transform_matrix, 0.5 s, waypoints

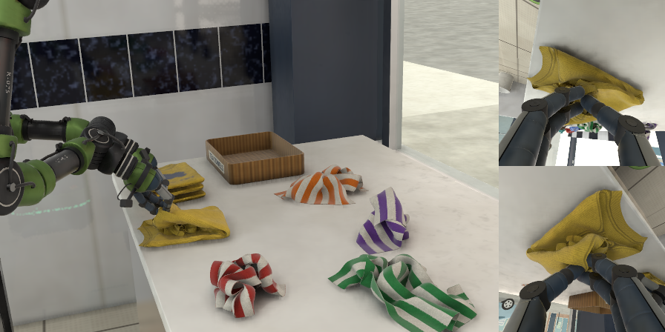R 342 -43 88, 44 31 -84, -72 69 -12, 0, tips 0 -5 145, 12 4 148, -12 -2 145. L 349 72 68, 26 -60 -76, 90 44 -3, 0, tips 0 7 146, 12 -5 146, -12 -4 147. Base. Camera 135 -1486 644, 27 91 -30, 95 -30 -5
right matrix: -0.539 -0.716 0.443 0.342 -0.655 0.687 0.314 -0.043 -0.529 -0.121 -0.840 0.088; gripper: 0.000; thumb: 0.000 -0.005 0.145; index: 0.012 0.004 0.148; middle: -0.012 -0.002 0.145
left matrix: -0.353 0.898 0.264 0.349 0.673 0.440 -0.595 0.072 -0.650 -0.032 -0.759 0.068; gripper: 0.000; thumb: 0.000 0.007 0.146; index: 0.012 -0.005 0.146; middle: -0.012 -0.004 0.147
base: 0.000 0.000 0.000

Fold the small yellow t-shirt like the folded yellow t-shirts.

right matrix: -0.506 -0.721 0.473 0.332 -0.659 0.677 0.327 -0.048 -0.556 -0.146 -0.818 0.077; thumb: 0.000 0.018 0.131; index: 0.012 -0.019 0.136; middle: -0.012 -0.017 0.136
left matrix: -0.347 0.896 0.275 0.349 0.684 0.443 -0.580 0.072 -0.642 -0.013 -0.767 0.068; thumb: 0.000 -0.020 0.130; index: 0.012 0.013 0.137; middle: -0.012 0.016 0.136
